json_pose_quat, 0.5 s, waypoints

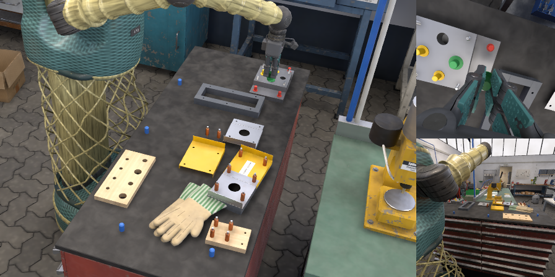R 723 177 120, 0 -1 -100, 21 -98 1, 12. Base. Camera 1363 -1543 1214, -36 69 -62, 86 50 7
{"arm": {"position": [0.723, 0.177, 0.120], "rotation": [0.007, 0.994, 0.105, -0.001], "gripper": 0.012}, "base": [0.000, 0.000, 0.000]}

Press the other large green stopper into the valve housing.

{"arm": {"position": [0.738, 0.281, 0.098], "rotation": [0.000, 0.994, 0.105, -0.002], "gripper": 0.000}}
